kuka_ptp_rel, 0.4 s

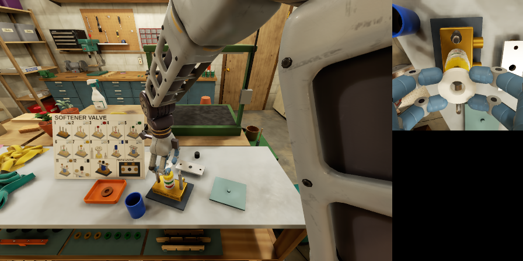R joints -37 20 111 0 48 56, 661 298 154, 0 1 -100, 94 -33 0, 28, tips 18 -23 131, 18 20 131, -18 19 130, -18 -20 131. Torso joints 439. Camera 288 190 551, 84 0 -54, 0 -100 0

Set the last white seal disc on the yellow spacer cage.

PTP_REL {A1 -0.01, A2 1.87, A3 1.30, A4 0.01, A5 -3.17, A6 -0.01}
GRIP(13.2)
